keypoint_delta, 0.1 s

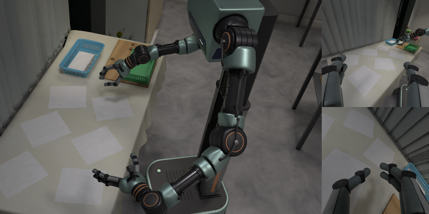R -154 1183 1418, -74 66 -13, -56 -49 67, 21, tips 0 -20 145, 12 18 146, -12 18 146. L -48 1041 790, -57 23 79, 81 -1 59, 126, tips 0 75 145, 12 -74 147, -12 -74 147. Base. Camera 2064, 7 68 73, 99 -11 0

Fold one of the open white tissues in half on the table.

R504499504503502496498498503t500500500i500501500m500500500 L504497504500500500500499500 B509509508
